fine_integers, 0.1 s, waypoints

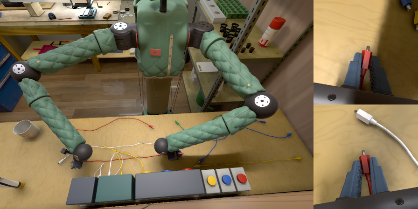R 694 -570 980, 2 -57 -82, -100 -4 0, 15. L 673 84 979, -2 57 -82, 100 3 0, 15. Base. Camera 928 -90 1909, -57 4 -82, 5 100 2
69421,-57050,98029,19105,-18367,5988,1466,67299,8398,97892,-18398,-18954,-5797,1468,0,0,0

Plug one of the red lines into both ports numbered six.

69045,-56738,99104,19000,-18442,5955,0,66985,8336,99043,-18336,-19013,-5682,0,58,-3,6
